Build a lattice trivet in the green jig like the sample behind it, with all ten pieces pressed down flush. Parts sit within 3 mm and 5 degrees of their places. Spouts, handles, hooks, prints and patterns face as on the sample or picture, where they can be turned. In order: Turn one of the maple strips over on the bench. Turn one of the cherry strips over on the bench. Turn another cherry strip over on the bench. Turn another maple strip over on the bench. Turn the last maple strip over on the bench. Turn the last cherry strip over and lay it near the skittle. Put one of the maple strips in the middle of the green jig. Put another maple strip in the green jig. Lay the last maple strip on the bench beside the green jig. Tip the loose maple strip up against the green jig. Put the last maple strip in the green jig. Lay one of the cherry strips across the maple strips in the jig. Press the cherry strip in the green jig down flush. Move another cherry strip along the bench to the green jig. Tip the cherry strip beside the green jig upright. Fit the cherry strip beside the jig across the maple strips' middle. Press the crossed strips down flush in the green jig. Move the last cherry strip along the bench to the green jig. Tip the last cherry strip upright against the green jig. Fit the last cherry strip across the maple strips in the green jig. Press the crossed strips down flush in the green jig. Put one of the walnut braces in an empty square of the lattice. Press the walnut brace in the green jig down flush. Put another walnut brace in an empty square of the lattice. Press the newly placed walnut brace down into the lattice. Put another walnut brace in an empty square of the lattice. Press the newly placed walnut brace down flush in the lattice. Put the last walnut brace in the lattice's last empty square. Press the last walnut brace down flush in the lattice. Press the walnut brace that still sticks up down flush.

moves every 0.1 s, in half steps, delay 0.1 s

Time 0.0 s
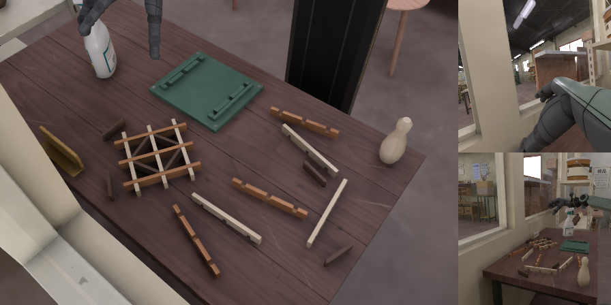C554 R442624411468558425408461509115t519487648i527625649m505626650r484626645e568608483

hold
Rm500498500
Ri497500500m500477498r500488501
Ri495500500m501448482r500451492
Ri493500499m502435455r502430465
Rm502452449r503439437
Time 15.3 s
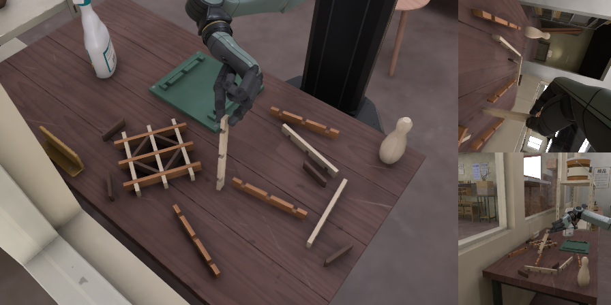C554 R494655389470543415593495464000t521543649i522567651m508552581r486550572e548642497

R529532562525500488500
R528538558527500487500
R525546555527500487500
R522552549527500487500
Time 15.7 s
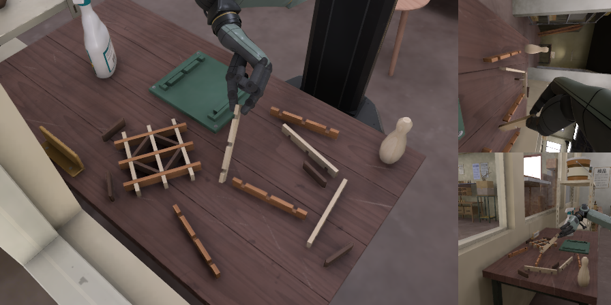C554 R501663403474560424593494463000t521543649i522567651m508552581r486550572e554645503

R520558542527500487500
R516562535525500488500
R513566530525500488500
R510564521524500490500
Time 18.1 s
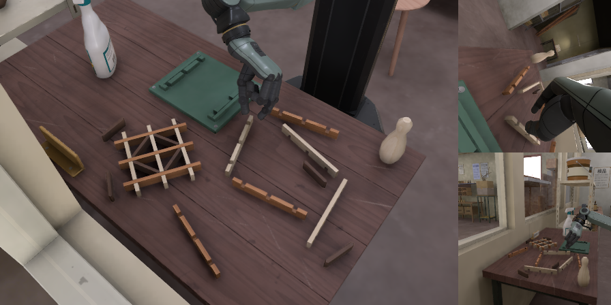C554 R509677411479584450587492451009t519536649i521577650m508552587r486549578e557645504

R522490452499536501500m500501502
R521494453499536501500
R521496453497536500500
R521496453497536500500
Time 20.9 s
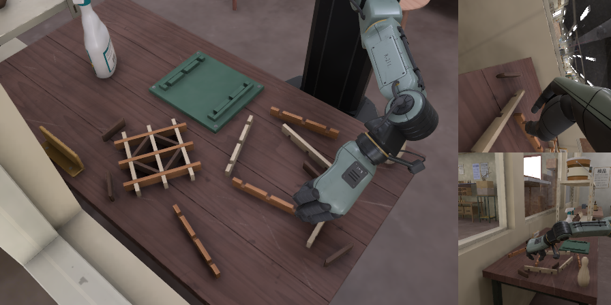C554 R532681351448583521452493412010t520535649i521577650m508553589r486549579e574625453

R499508501
R499516501
R500528500
R499536499
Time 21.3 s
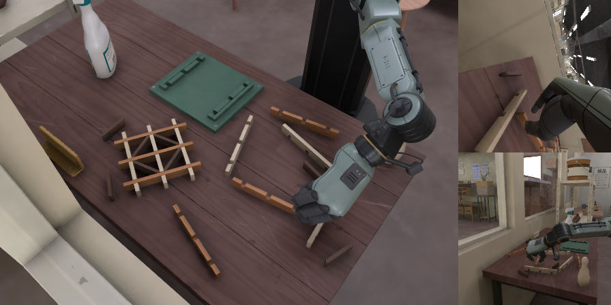C554 R532683351448583521452493412010t520535649i521577650m508553589r486549579e574625453

R500532500
R500520500
R500508500
R500502500
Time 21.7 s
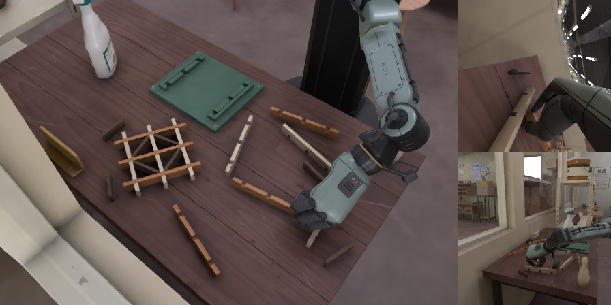C554 R532689351448582522452493412010t520535649i521577650m508553589r486549579e574624451

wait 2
R500502500t500504500i500497500
Rt500506500i500496500
Ri500496500
Rt500505500i500495500
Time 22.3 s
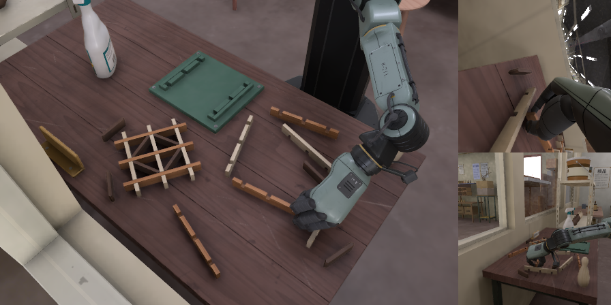C554 R532690351448583521452493412006t519538649i521575650m508553590r486549579e574623451

Rt500505500i500495500
Rt500505500i500495500
Rt500505500i500495500
Rt500502499i500498499
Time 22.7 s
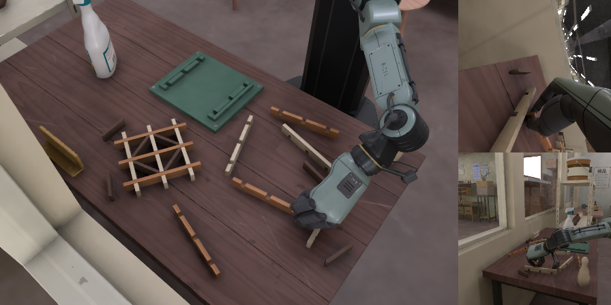C554 R532690351448583521452493412000t519544649i521570650m508553590r486549579e574623451

Rt501505498i501495498m500500499r500500499
Rt501509497i501491497m500499496r500500496
R500490500497502497500t501510497i501490497
R499478499494506492500t501510497i502490497m500500496r500500496
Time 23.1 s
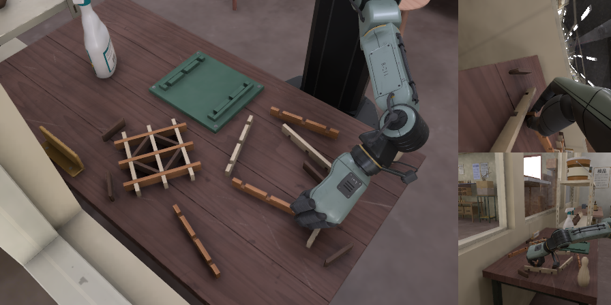C554 R532690351448583521452493412000t519545649i522568650m508552588r486549578e574623451

R496460499491510483500t501511497m500500496r500500497
R494446500488514478500m500500496r500500497
R491440497484516476500m500500496r500501497
R489442494483518475500t502510497m500500496r500501497
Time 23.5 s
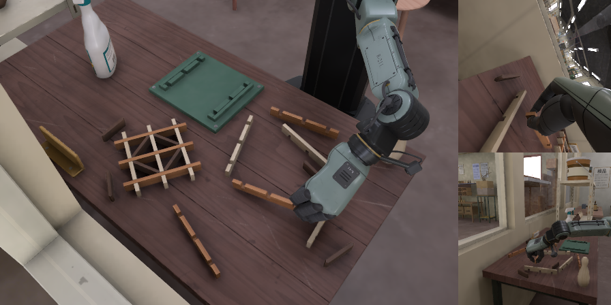C554 R532682350459589519446493416000t519545649i522568650m508552583r486549574e572625453

R489444492483518475500
R487446487483518475500m500500496r500501497
R487450485480518475500
R484454485478518476500
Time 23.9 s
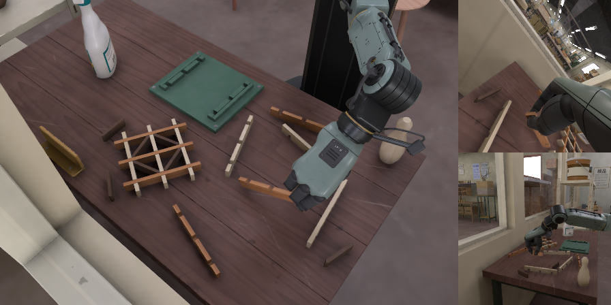C554 R530670348480597510433494426000t519545649i522568650m508552579r486550570e568625453

R483460483479518479500m500502498r500501498
R483462480479518479500
R484464479476518479500
R481466479474518481500
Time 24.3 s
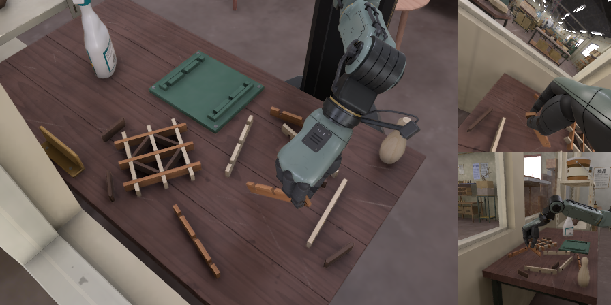C554 R528660344497600495423495437000t519545649i522568650m508554576r486551568e564623452

R484470479476516482500
R483472478476516482500
R483474478473518482500
R484478479471518483500
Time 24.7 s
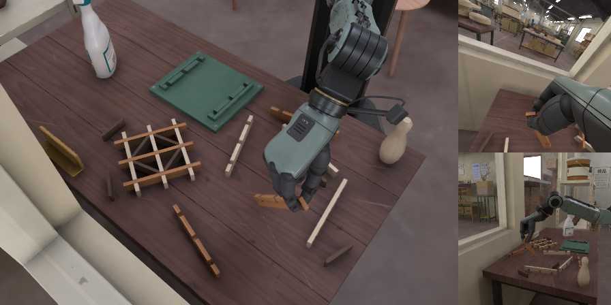C554 R524653338510596475414496448000t519545649i522568650m508554575r486551567e560623452

R484482479472518486500
R484482479473518488500
R487486479473516488500
R488490480470516488500
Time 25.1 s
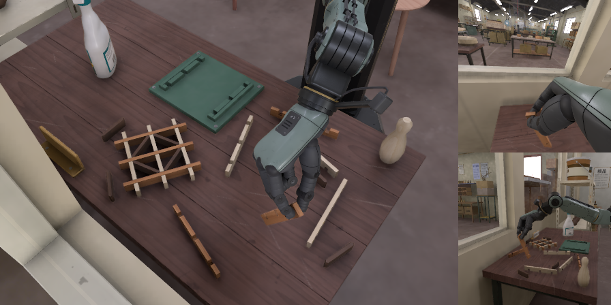C554 R521648332516587454408497462000t519545649i522568650m508554575r486551567e559624454

R488496483469518489500
R487498485469518492500
R490502485469518492500
R493510487469518492500
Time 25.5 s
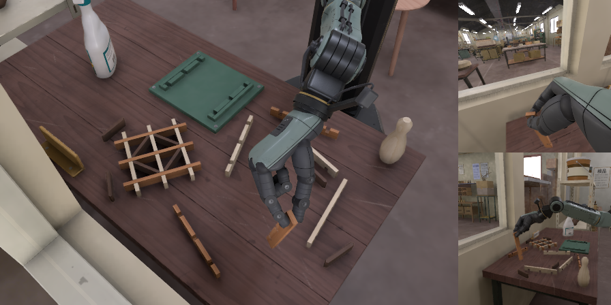C554 R518646327516573433403498475000t519545649i522568650m508554575r486551567e559627457

R494514489469518495500
R494516492469518495500t503510497
R499518496470518496500
R500520497472516498500
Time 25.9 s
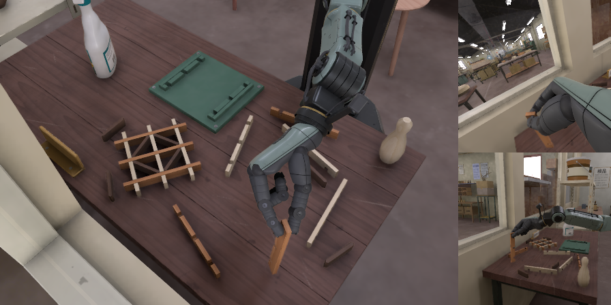C554 R516648323509554416401499488000t519545649i522568650m508554575r486551567e561629460

R501516499479512499500
R503512500487508499500
R500506500493504499500
R499502501
